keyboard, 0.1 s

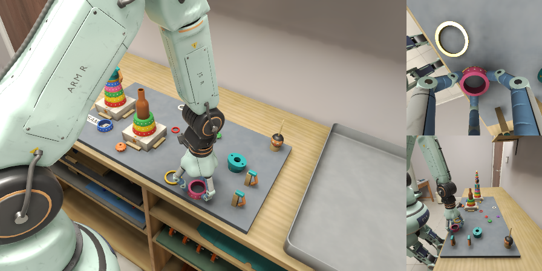R 27 641 499, 0 100 0, 100 0 8, 49, tips 0 -32 146, 28 16 146, -29 16 146. Base. Camera 678, 4 67 75, 100 -7 0

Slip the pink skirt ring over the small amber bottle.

> r5 x15 thumb 0 -1 2 index 1 1 2 middle -3 1 3
